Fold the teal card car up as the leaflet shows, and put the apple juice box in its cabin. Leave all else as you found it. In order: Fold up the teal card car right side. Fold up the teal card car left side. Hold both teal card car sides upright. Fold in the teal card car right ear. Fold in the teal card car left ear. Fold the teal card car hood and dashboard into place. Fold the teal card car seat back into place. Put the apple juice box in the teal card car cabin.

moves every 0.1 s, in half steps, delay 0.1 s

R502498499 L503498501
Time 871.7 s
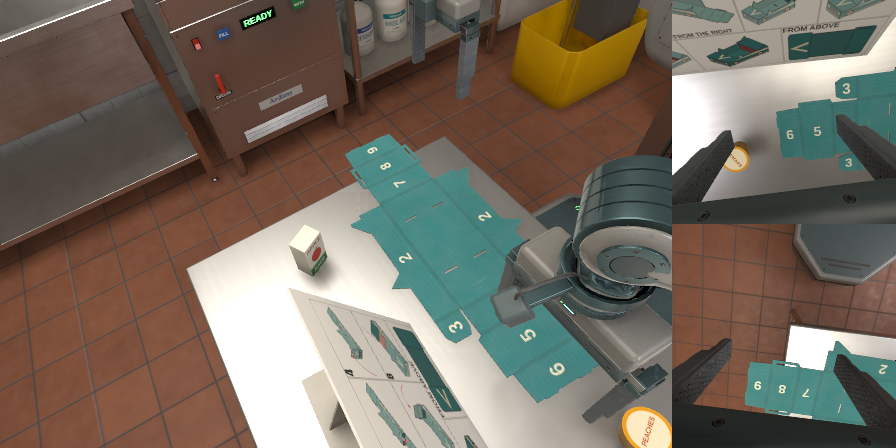C552 R533636433500600500545500411128e525581516 L543635296500600500454500589128e623577268

R504500492499506498500 L501500508501506502500
R504500480499514496500 L499500522502514506500
R507502464497524492500 L496502537504524511500
R508504449494532489500 L495504548505532515500
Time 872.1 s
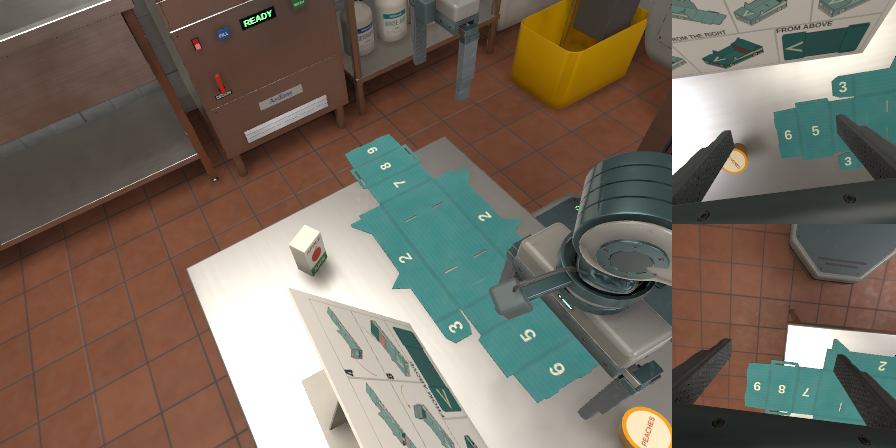C552 R533636429503600499537498407128e523581514 L542635300496600501463497593128e623578268

R510506442493540485500 L494508557506538517500
R509508438493542485500 L493508561506542519485
R509508438493542485500 L492506564506542519500
R508508436493542485500 L492506564506542519474
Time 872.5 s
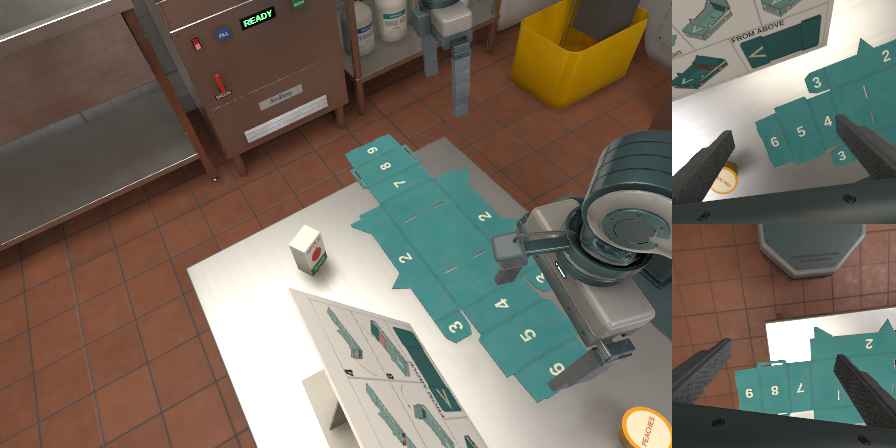C552 R534638419511599494513492401128e520583507 L541637310487599507487492599101e624581267

R508506436493542485500 L492508564506542519500
R508506436493542485500e487508468 L492508564508542518487
R509508438493542485500 L492510564508542518500e498518501
R511508437493542485500 L491508562508542518487e496522501
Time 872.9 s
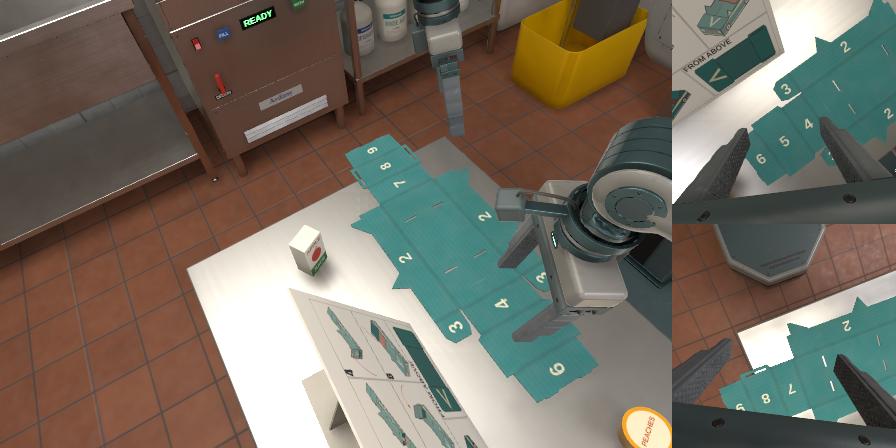C552 R535639409516598488490489401128e518584501 L539638319480597514509488599087e624585266

R511508437493542485500 L492508564506542519500e494522502
R509508438493542485500 L492508564506544519487
R509510438493544485500 L492512564506542519500
R509510438493544485500 L491510562506542519488
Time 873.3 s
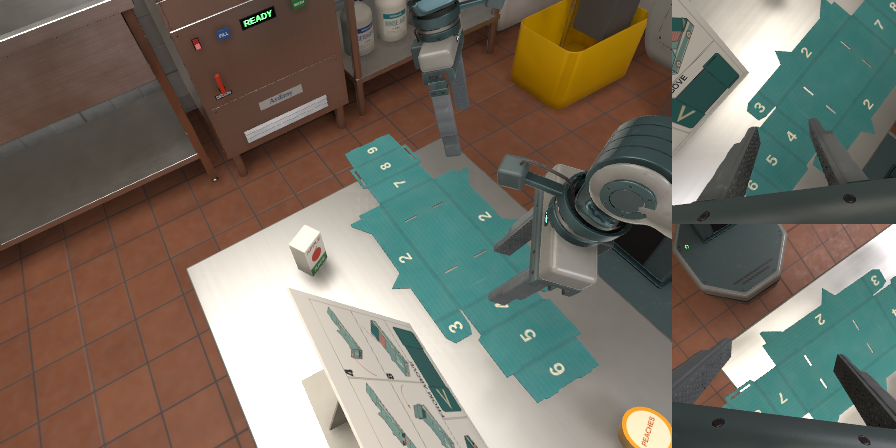C552 R537641397521595479462488408128e517586496 L537640331474593524538487592050e624588267

R508510436491542486500 L491512562506542519500
R508512436491542486500 L491512562506542519487
R509514438493542485500 L491514562508542518500
R510516440493542485500 L491516562508542518487
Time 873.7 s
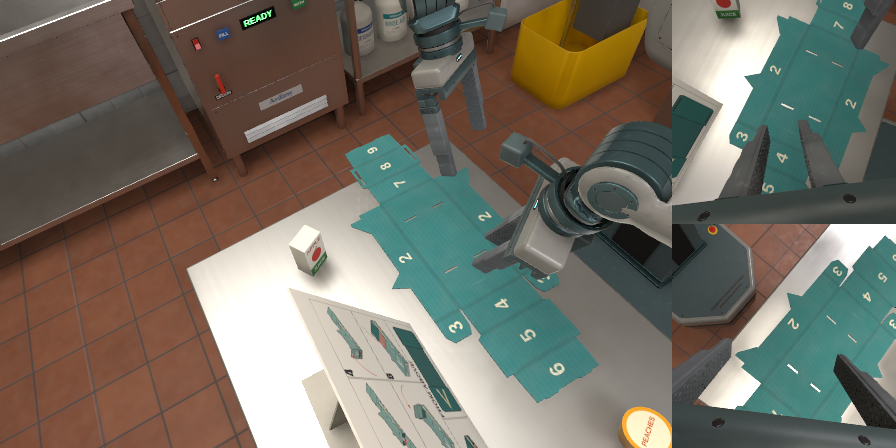C552 R538643388523593470442489420128e516590492 L535643341471590533558489581037e622594268

R508518442493542485500 L492522559506542519500
R509524444493542485500 L492528558506542519487
R508532449493542485500e498528482 L494536551506542519500
R506542456494542487500e499530492 L496544544506542519489
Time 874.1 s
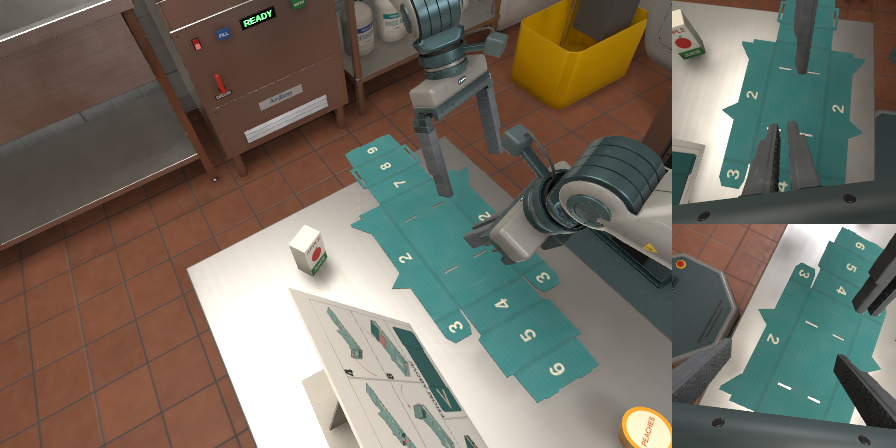C552 R539647378522590462423492437128e515594488 L533647350471585544577494563011e620601270

R507556464494540487500 L497556535506538517500
R507572470494532489500 L497572528505532515500e498556513
R505578477496522493500 L497580522504522511500e500554513
R502580487497512497500 L499582515
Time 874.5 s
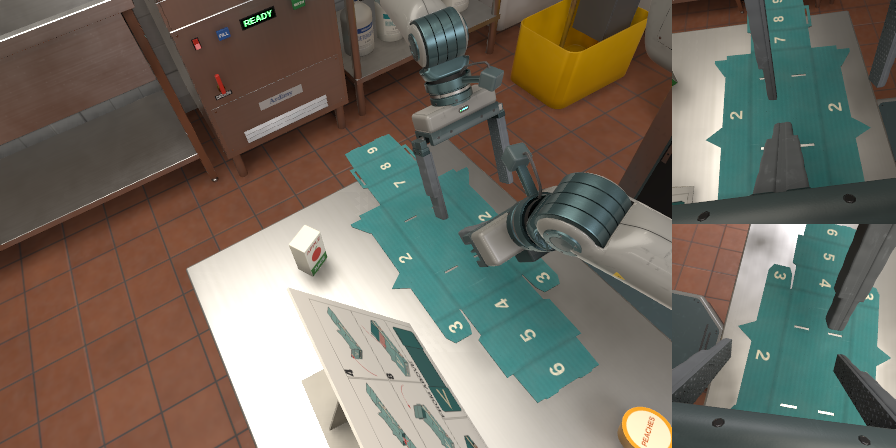C552 R540660372520587455411497455128e515601487 L532660356474581552589500545000e620610272

R503568495 L501568508
R502550499 L503550503
R502534499 L503534501500500500500
R503526501 L503528501
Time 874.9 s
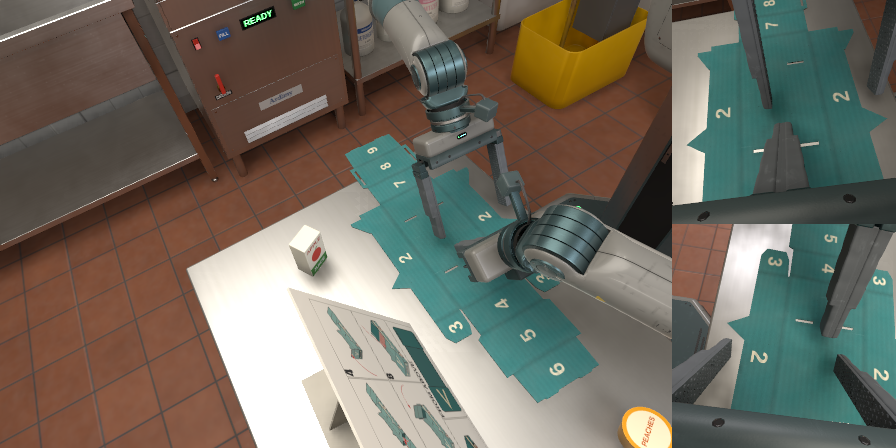C552 R540669371519587454410497456128e516607487 L532669357474581553590500544000e620616273

R502518499 L502520499
R503510501
hold
hold
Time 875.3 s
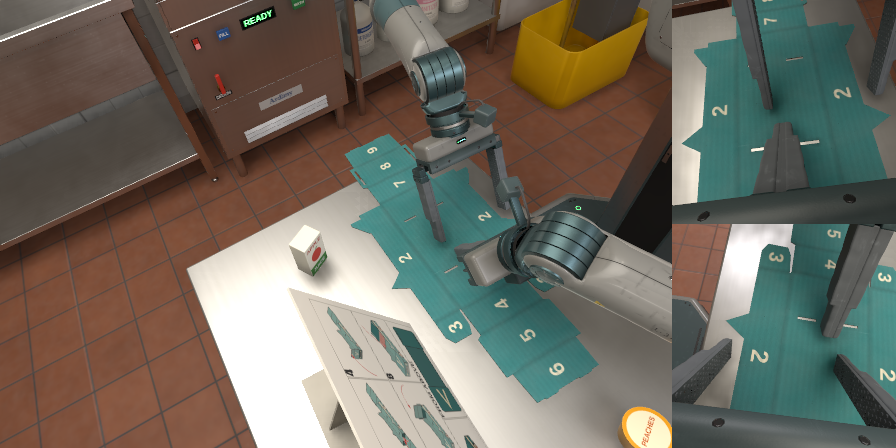C552 R540670371520586454410497456128e517608487 L532670357473580553590501544000e621617273

R495506497 L502518499
R487504494 L502522499
R482502491 L502524499
R478502490
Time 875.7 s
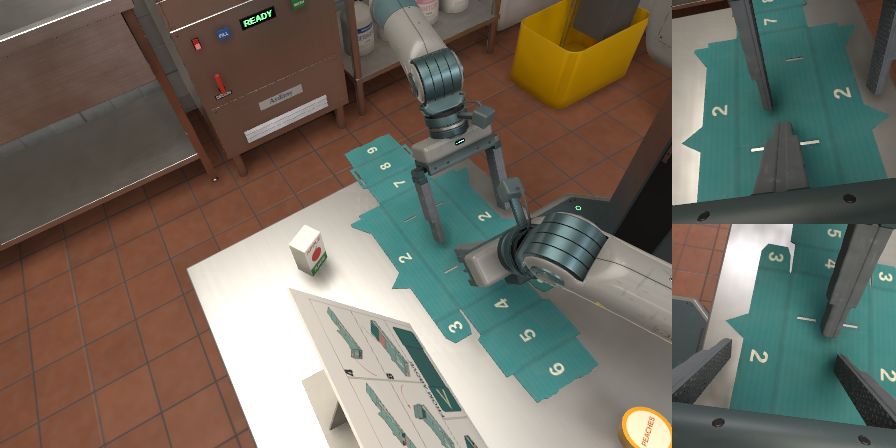C552 R539670371520587454410498456128e517609486 L532670357473580553590501544000e621617273

hold
R487502494
hold
hold
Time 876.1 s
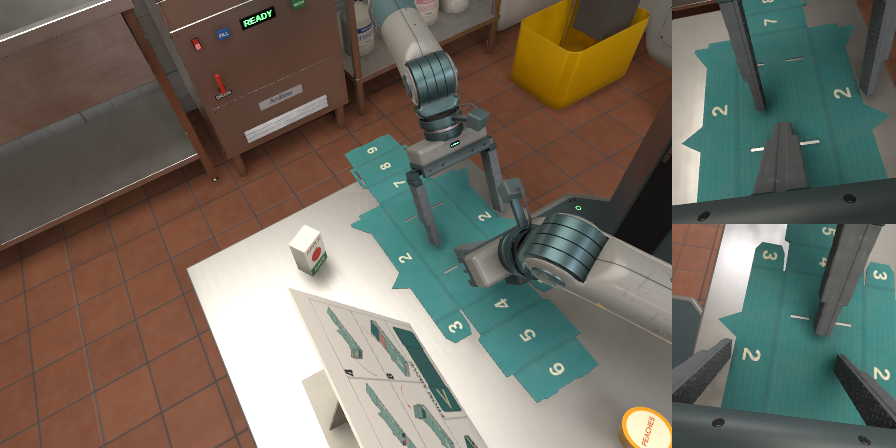C552 R537670370521587455410498456128e516609485 L532670357473580554590501544000e621618273

hold
hold
R492502496
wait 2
R492498496
R492494496497502505500
R492490496
R494486496 L503524501
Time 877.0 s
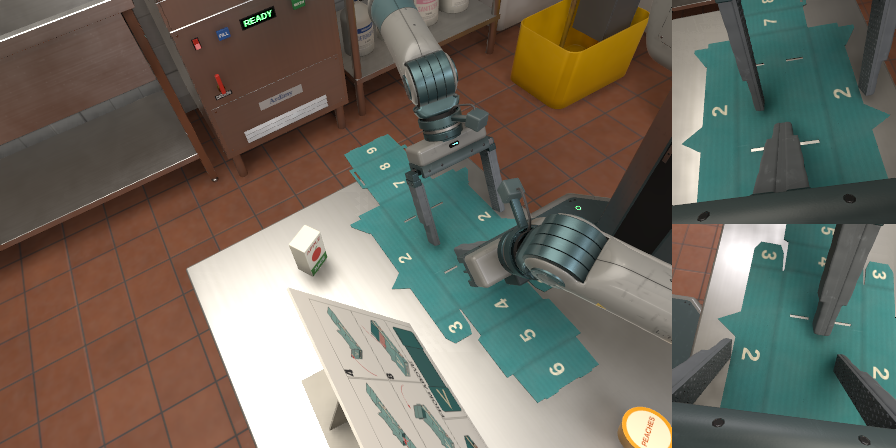C552 R537670370520587454410498456128e516608485 L532670356473580554590501544000e621618273

R492482494
R492480494
R489480493
R487478492
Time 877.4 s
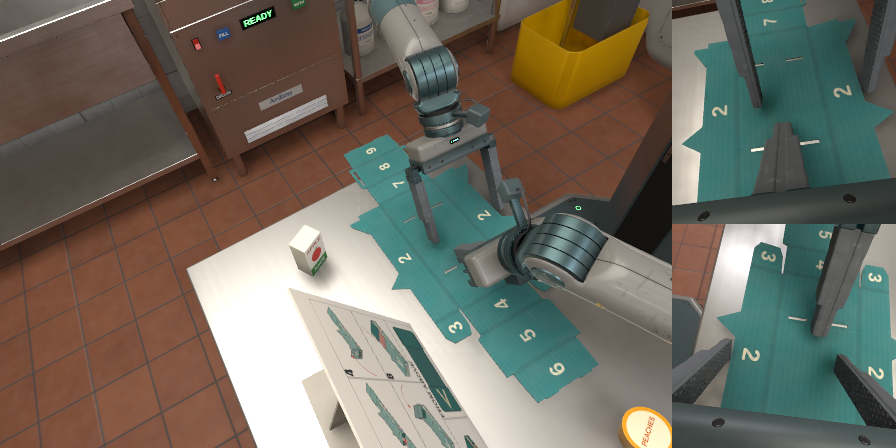C552 R537667370520587454410497456128e516607485 L532670356473580553590501544000e621618273

R486478490
R484476489
R481476487
R479476486e496482495
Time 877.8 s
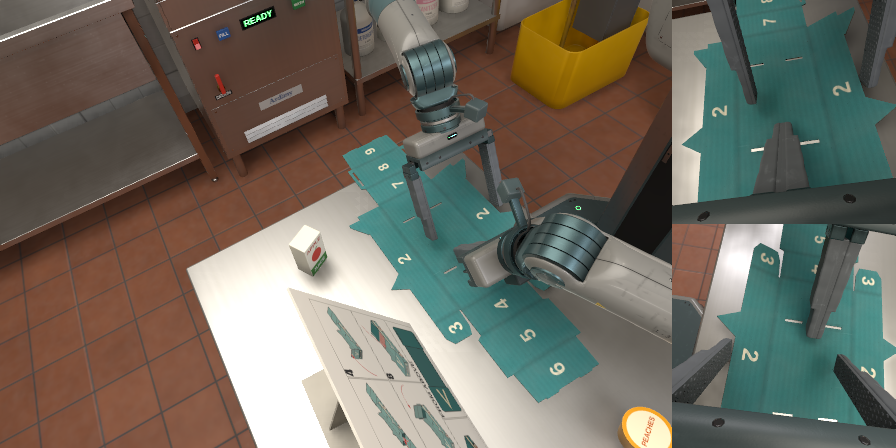C552 R535663369520587455411498455128e516605484 L532670356472580553590501545000e621618273

R474478485494504508500
R475478487492502515500
R478476490489500523500
R477476489487500525500
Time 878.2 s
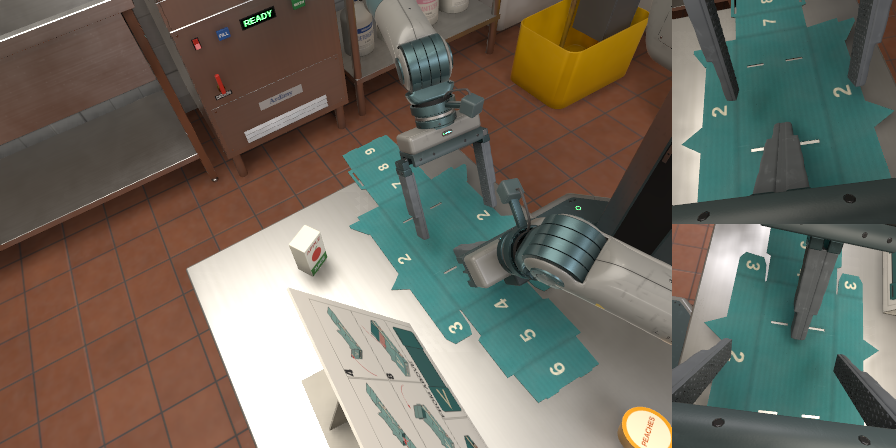C552 R531660367514586451411490456128e515602484 L532670356473580554590501544000e621617273

R475480487489500523500
R472484486489500518500
R468494485494500513500
R468504485
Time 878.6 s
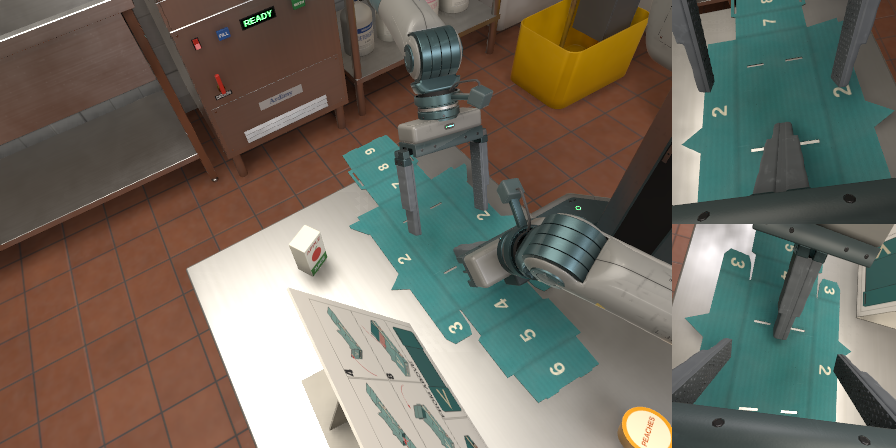C552 R526658365503584446413476457128e515602485 L532670356473580553590501544000e621617273

R465514484
R470518485
R480514490501502497500
R492506496503502495500
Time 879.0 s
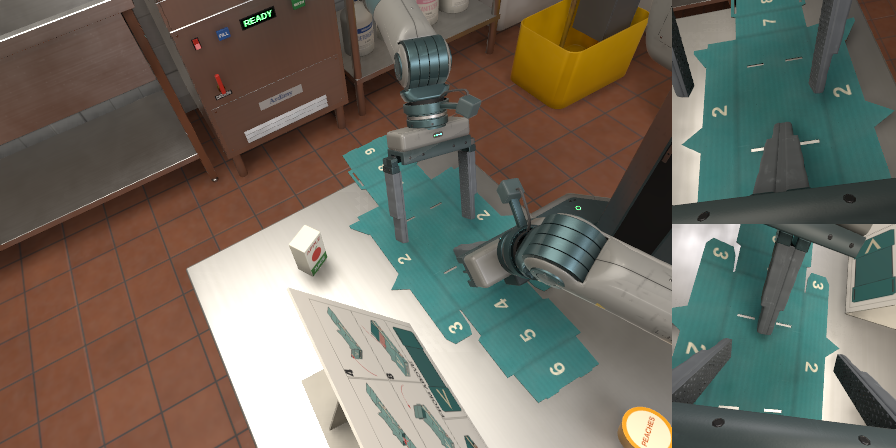C552 R521660362503584446413476457128e515603483 L532670356473580553590501544000e621617273

R503492503508500485500
R508482506513500475500
R503476501518500465500
R490482495519500462500
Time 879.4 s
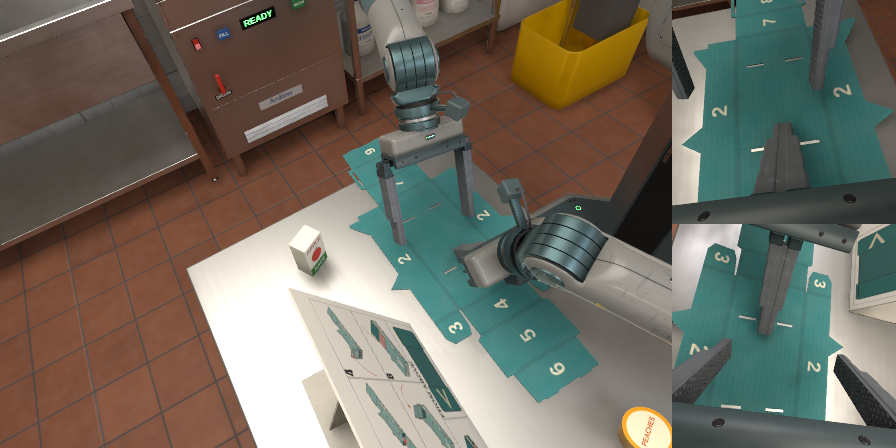C552 R522658363516587453410493457128e515602480 L532670356473580553590501544000e621617273

R469502483515500468500
R454528477508500480500
R462552481e501522466
R480562490499500503500e504526486
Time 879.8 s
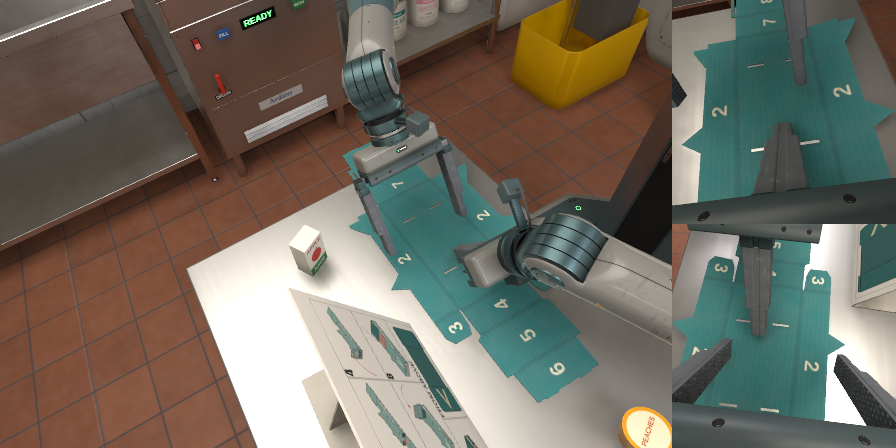C552 R515662359527586457410506456128e514603472 L532670356473580554590501544000e621617273

R497560499
R505548503
R508530506
R511514507
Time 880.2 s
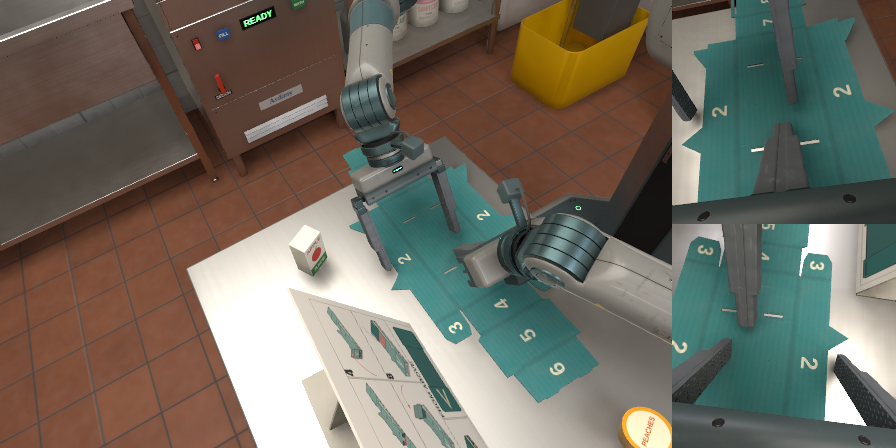C552 R516670360525586456410504456128e515607472 L532670356473580553590501544000e621617273

R515506508
R518504509
R515504508
hold
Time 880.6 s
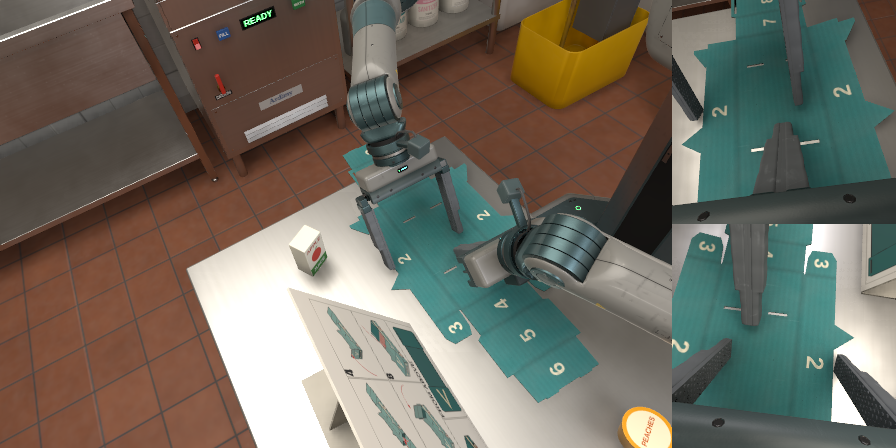C552 R517670360524586456410502457128e515607474 L532670356473580554590501544000e621617273

hold
R508498504
R507494502
R507490502
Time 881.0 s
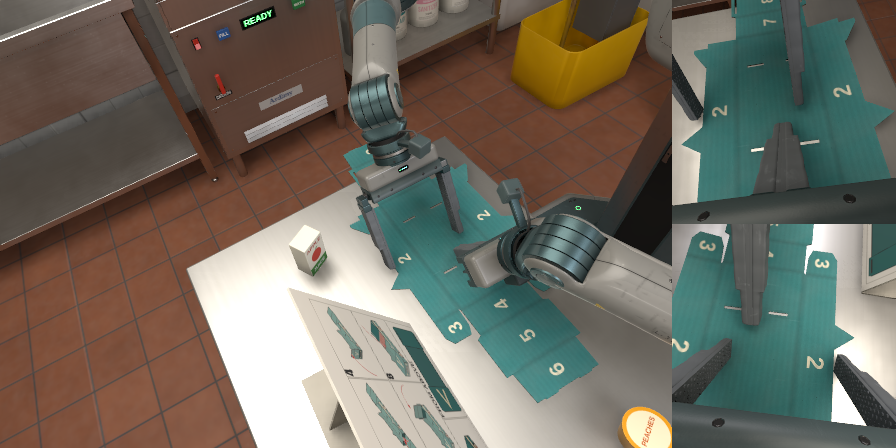C552 R517670361524587456410503457128e515607474 L532670356473580554590501544000e621617273

R507486502
R507484502
R509482503
R512480504
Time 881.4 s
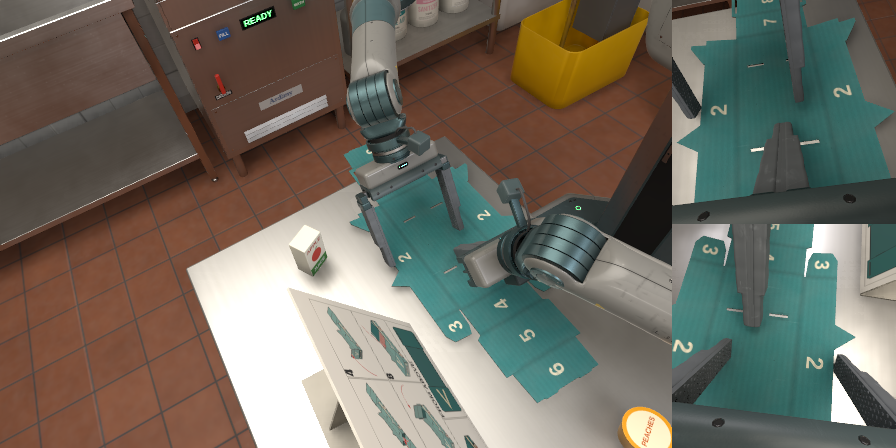C552 R517667361524587456410503457128e515606474 L532670356473580554590501544000e621617273

R514480504
R517478507
R520478508
R522478510
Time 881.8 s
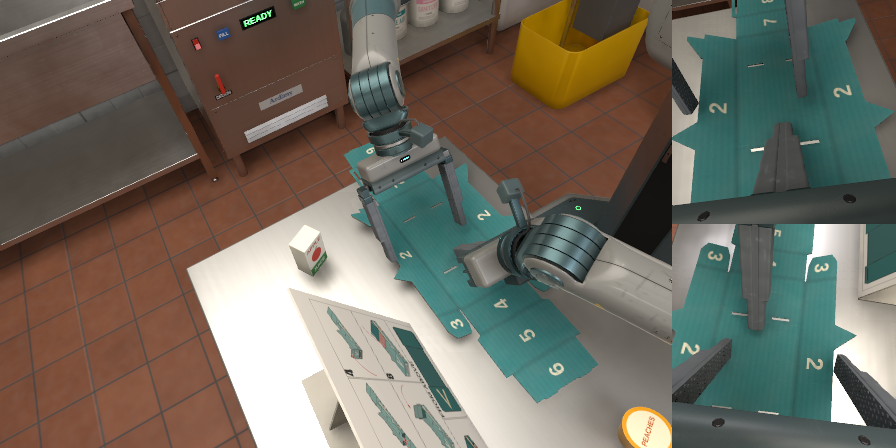C552 R519663361523587456410502457128e514604475 L532670356473580554590501544000e621617273

R525480511
R527480512505500490500
R530478513509500482500
R532478515513498475500
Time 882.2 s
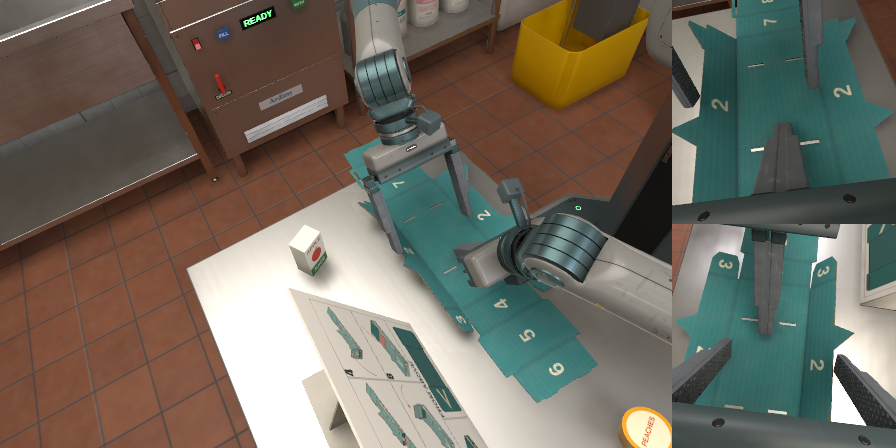C552 R522660363526586457410505457128e514602476 L532670356473580554590501544000e621617273

R535482516514498472500
R540492518512498473500
R544502519511500477500
R542502518508500485500
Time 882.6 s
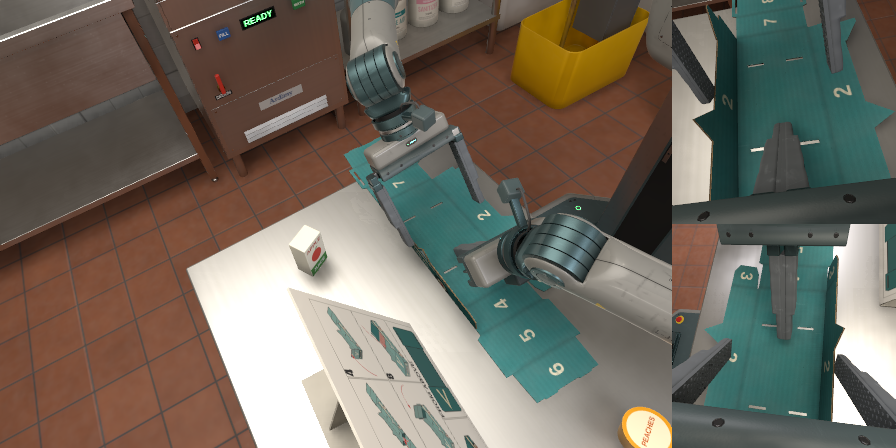C552 R528657366538585463412521458128e514602475 L532670356473580554590501544000e621617273

R540506518
R537514517
R533518516
R523516511500500500500
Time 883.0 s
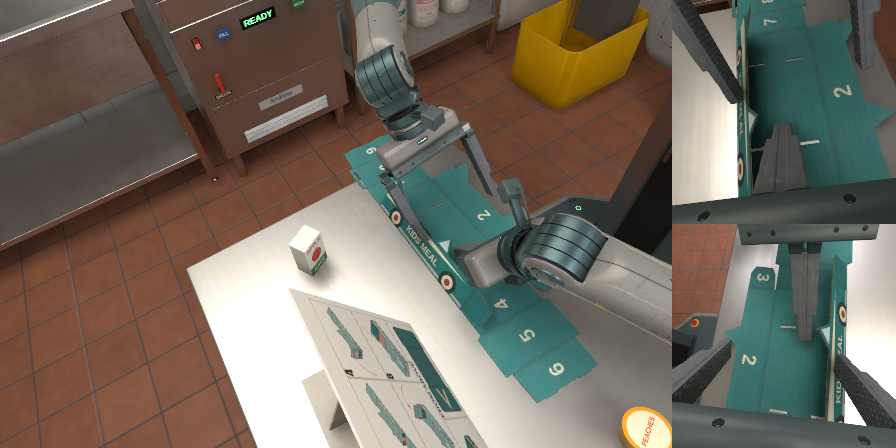C552 R534660369540584464412523458128e515603477 L532670356473580554590501544000e621617273

R513508506499500503500
R500492500494498513500
R492482496489498525500
R497476499484500535500e499472530
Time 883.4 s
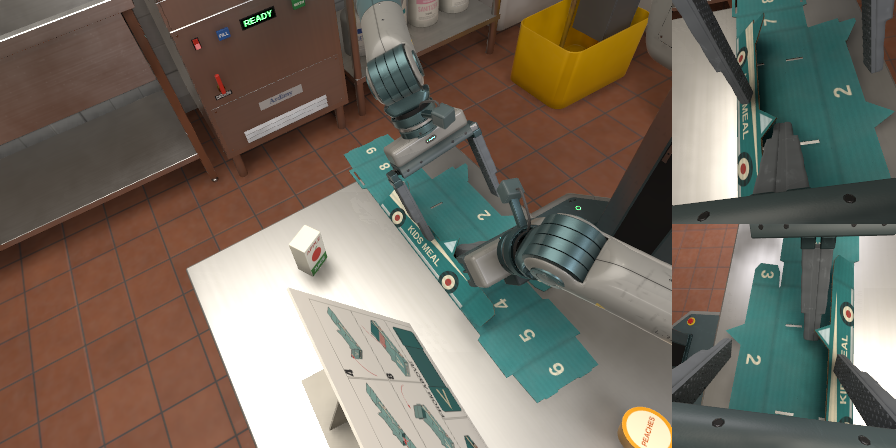C552 R534659369532586460411513457128e515603479 L532670356473580554590501544000e621617273

R510480505481500538500e502476537
R533502516485500530500e505494540
R547526522489500518500e508514535
R540552518496500506500e508532518
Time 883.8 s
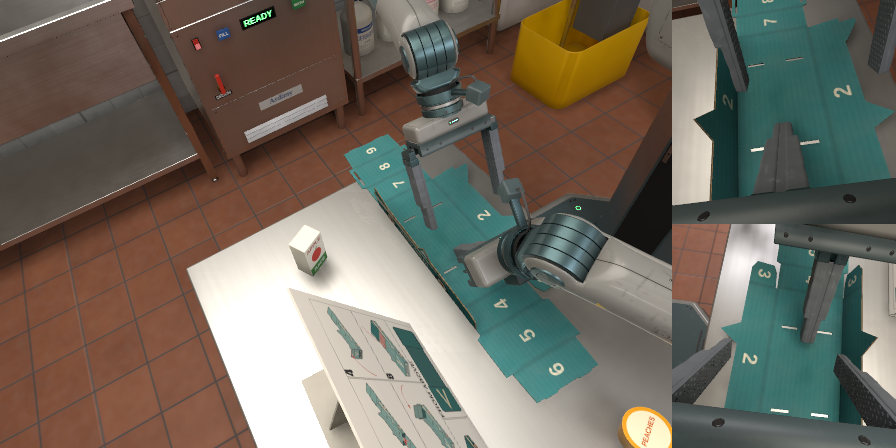C552 R538659371518587453410495457128e515601486 L532670356473580554590501544000e621617273

R522562510499500498500e506536506
R505560503e505534496
R495548497
R488530496501500497500
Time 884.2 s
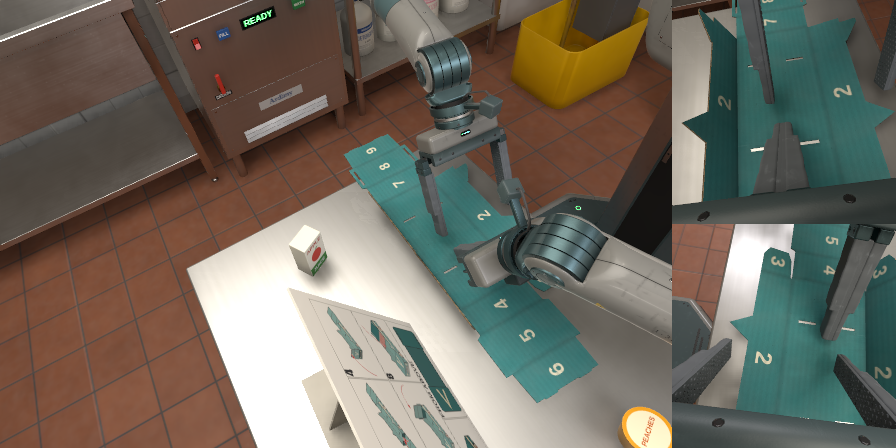C552 R540668372518586453410495457128e516606487 L532670356473580554590501544000e621617273

R483516493
R482506491
R477504489
hold
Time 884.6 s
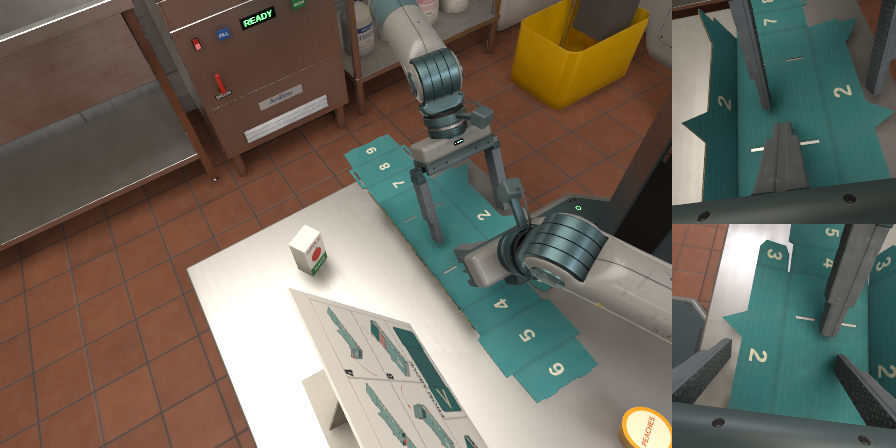C552 R539670371521587454410498456128e516607486 L532670356473580553590501544000e621617273

hold
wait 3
R495502497
R494502496
hold
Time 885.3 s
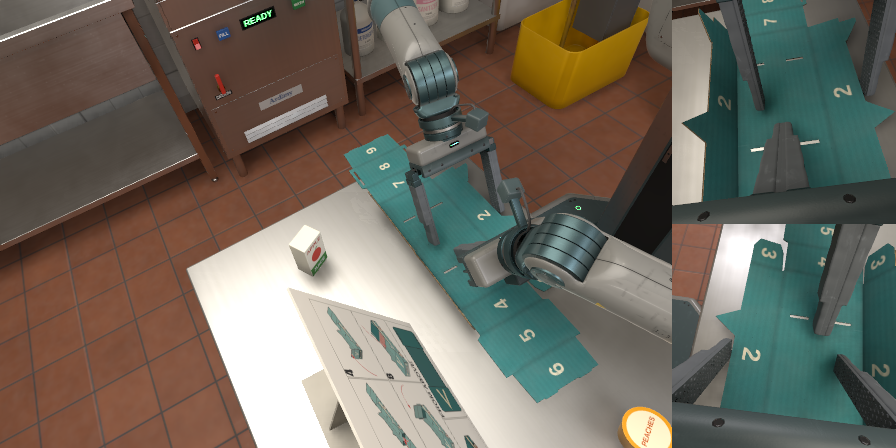C552 R537670370520587454410498456128e516607485 L532670356473580553590501544000e621617273

hold
hold
R494502496
R492502496
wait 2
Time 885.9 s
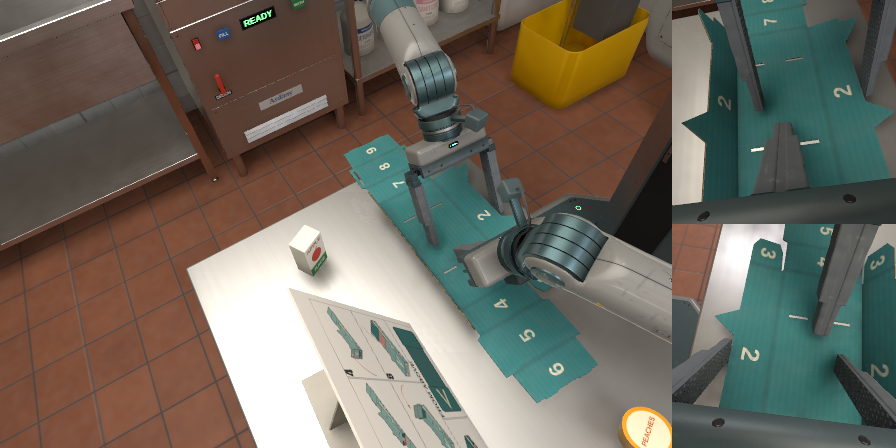C552 R537670370521587455410498456128e516607485 L532670356473580553590501544000e621618273

R492498496
R494494496
R492490496
R492486496
R492484496
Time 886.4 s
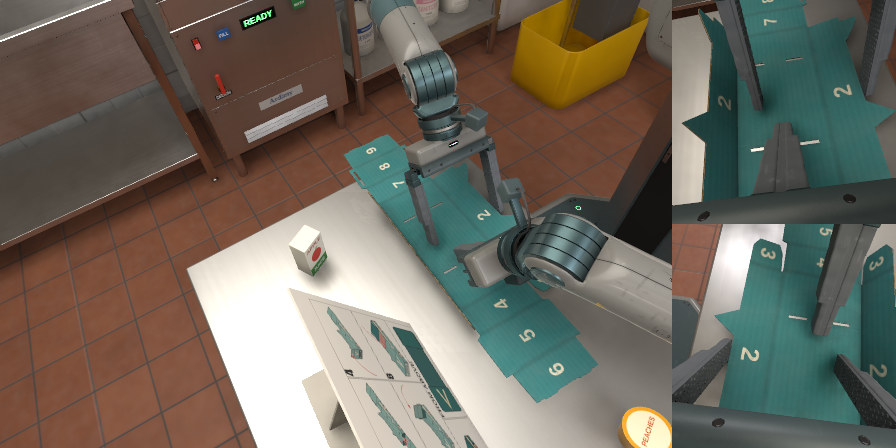C552 R537669370520587454410498456128e516606485 L532670356473580553590501544000e621618273

R492484494
R490482495
R489482493
R487480494
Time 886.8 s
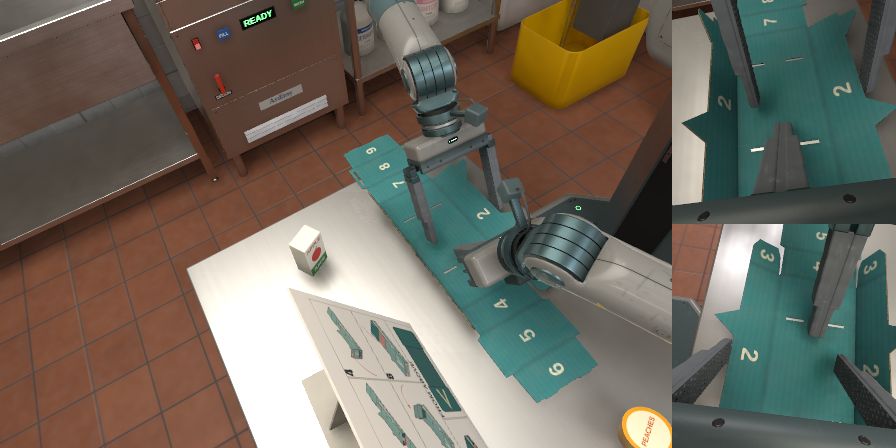C552 R536667370520587454410498456128e516605485 L532670356473580553590501544000e621618273

R485480492
R482480491
R482480489
R479478488495500510500
